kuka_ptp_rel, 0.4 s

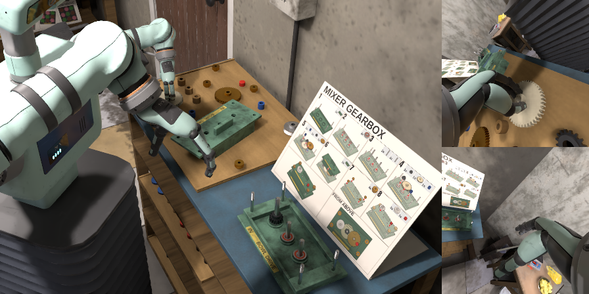R joints 126 70 -77 110 -118 107 -145, 431 -135 1312, 0 0 -100, 100 0 0, 81, tips 13 -10 103, 18 89 104, 3 90 105. L joints -48 33 55 103 137 -118 -54, 39 541 894, 0 1 -100, -63 78 1, 15, tips 13 -25 104, 21 -52 105, 5 -53 105. Torso joints 295. Base. Camera 711 -659 1848, -28 70 -65, 93 37 0

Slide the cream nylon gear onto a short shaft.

R: PTP_REL {A1 -0.02, A2 -0.05, A3 -0.02, A4 -0.05, A5 -0.01, A6 -0.01, A7 0.00}
L: PTP_REL {A1 -4.31, A2 6.98, A3 2.24, A4 9.87, A5 7.68, A6 1.58, A7 7.73}
L: GRIP(0.5)
